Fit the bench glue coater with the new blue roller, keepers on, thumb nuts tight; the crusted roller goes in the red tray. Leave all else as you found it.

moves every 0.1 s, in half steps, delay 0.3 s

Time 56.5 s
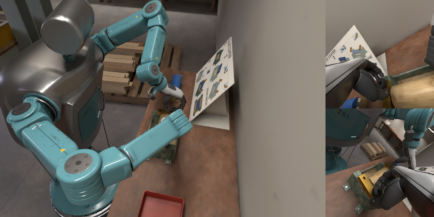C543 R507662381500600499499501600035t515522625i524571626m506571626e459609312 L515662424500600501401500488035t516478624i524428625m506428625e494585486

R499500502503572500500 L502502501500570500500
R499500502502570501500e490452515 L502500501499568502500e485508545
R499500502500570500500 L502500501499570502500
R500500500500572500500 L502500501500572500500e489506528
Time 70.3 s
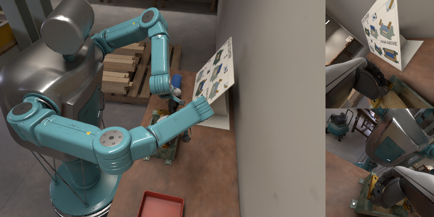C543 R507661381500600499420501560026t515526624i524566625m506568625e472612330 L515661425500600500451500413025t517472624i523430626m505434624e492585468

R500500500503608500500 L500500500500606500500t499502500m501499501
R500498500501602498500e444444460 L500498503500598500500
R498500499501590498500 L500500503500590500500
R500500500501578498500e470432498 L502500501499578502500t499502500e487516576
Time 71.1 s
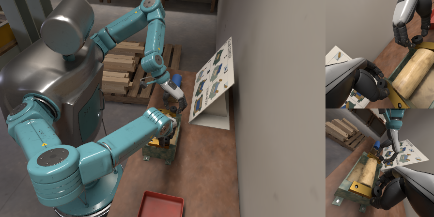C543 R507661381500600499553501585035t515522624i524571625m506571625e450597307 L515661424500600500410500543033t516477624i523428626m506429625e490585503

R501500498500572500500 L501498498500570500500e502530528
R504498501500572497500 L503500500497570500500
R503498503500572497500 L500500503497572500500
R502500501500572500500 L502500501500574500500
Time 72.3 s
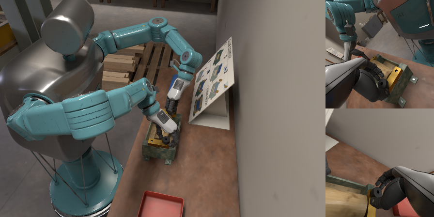C543 R507661381500600501575501433035t515522624i524571625m506571625e464582336 L515661425500600500556500583034t516478624i524429626m507428625e498610504

R500500500500590500500 L500500500501590498500
R500502500500546500500 L500500500503546497500
L502500501503514497500
L500500500
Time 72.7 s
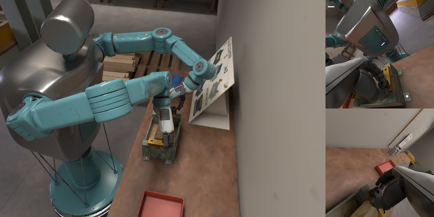C543 R507661381500600501501501400035t515522624i524571625m506571625e471586350 L515661425499600499599501513034t516478624i524429626m507428625e502613482

R500500500
hold
hold
Rt500507500i499496501m500494500 Lt499495501i500506500m500505500
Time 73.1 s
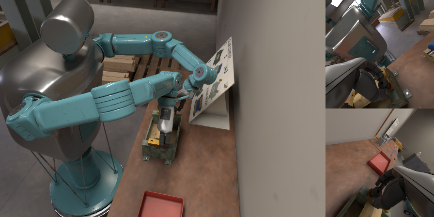C543 R507661381500600500481501402035t515522624i524571625m506571625e472589352 L515661425499600500600501493034t516478624i524429626m507428625e502613476

Rt500511500i499490501m500490500 Lt499490501m500511500
R500500500499498502500t500505499i499499500m500498499 L500500500498498499500t500490500i500506500m500507500
R500500500499490502500t500510497i500497498m500497498 L500500500498490499500t500500499i500506500m500505500
R500500500500452500500t501518494i499495497m500493496 L500500500500452500500t501493498i499504499m500501499e500496543
R500500497501412498500t501522492i499492497m500490496e477468462 L500500500502412501500t502484495i498507497m499505497
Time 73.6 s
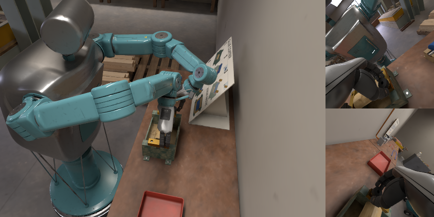C543 R507661381500600501481501402025t515526625i524567626m506566626e472589352 L515661425500600500600500493026t515474625i524433626m507433625e502613476

R500498497500390500500t501521493i499493498 L500498500502390501500t503475492i498510496m499508496
R500498497498384499500t501521493i499493498 L499498502500384500500t504475492i498512496m499509496e483488612
R500498497500384500500m499490497 L497496500500384500500
R500498497500384500500e457494408 L498496499499384502500e466470598
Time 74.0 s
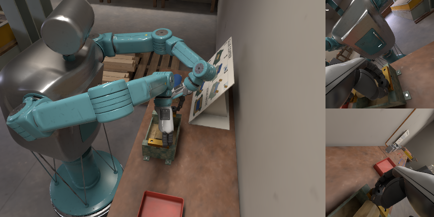C543 R507661382500600501514501401021t516529624i523565624m506565624e470586349 L516661425500600500597499525022t514473624i524435626m507437625e502612485

R500498497501386498500 L498498499499386502500t507476493
R500498497501390498500e449514403 L497498497499390502500t507476492e461438558
R500498497501404498500 L497498497499404502500
R500498497501418498500 L497498497497418500500e469422508
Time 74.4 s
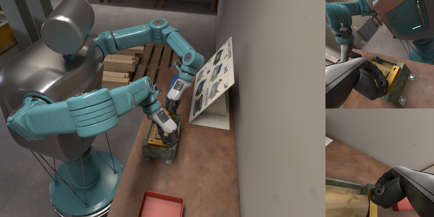C543 R507661382499600500582501443021t517529624i523564624m506564624e463583334 L516662425501600502547498588019t512472624i524436625m506438624e497608506

R501498498500426500500 L497498497497426500500
R501498498500430500500t499521493 L495498496500432500500e482438482
R500498497500432500500 L495500496500434500500e496474480
R500498497501434498500 L495498496500434500500e506500487
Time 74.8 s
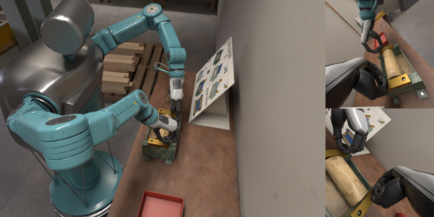C543 R507661382500600500600500509021t517529624i523564624m506565625e454586317 L516661425500600501479499598019t512472624i524436625m506438624e490595514

R501498498503434500500 L497498495500432500500t509476492
R503498497502432501500 L497498495498430499500
R503498497500428500500 L497498495498430499500
R501498498501426498500t498520493 L497498495500428500500
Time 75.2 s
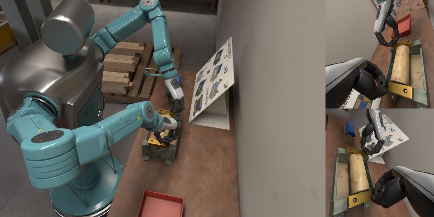C543 R507661382500600499584501555020t517529624i523565624m506565625e449590310 L516661425499600501436499577019t512471624i524436625m506437624e488588511

R501498498503418500500 L498498493500418500500e511474417
R501498498503406500500 L498500493500406500500
R503498500501396498500 L498500493501396498500
R503498500500390500500e564534563 L500500494503390500500e506496392
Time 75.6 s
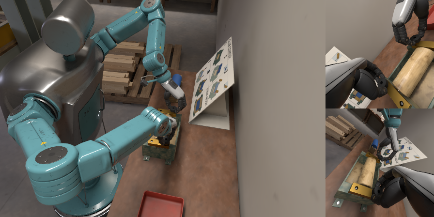C543 R507661381500600499547501588020t517529624i523565624m506565625e451599307 L516661425499600500407499536019t512471624i524436625m506437624e491586502

R503498500500386500500 L500500494500386500500
R503498500502384501500e567514591 L500500494500386500500t510477492i498513496
R502498501502382501500t497520493 L500500494502384501500
R502498501500384500500e550500601 L500500494503384500500e499528431
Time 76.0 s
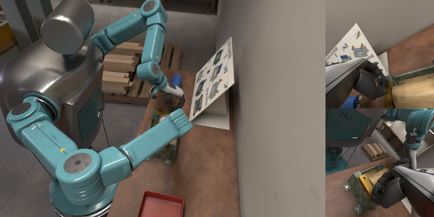C543 R507661381500600499477501597021t516530624i523565624m506565625e461610314 L516661425499600500407499465019t512471624i524436625m506437624e492583483

R500498503499412502500 L501498493501414498500
R500498503497456500500 L501500496501458498500
L501500496
R499498502
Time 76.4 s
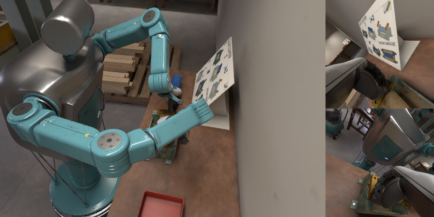C543 R507661381500600501413500548021t515530624i523565624m506565625e473612333 L515661425499600500463500407020t514471624i524435626m506437624e493587467

R499498502500500500500 Lt505478493i497515495
Rt499514496i500495499m500493497 Lt504485496i498511497m500506498
Rt500504499i500499500m500498499 Lt501495499i500503499m500502499
Rt500499500i500501500m500501500 L503500497497502500500t500501500i501500500m500499500
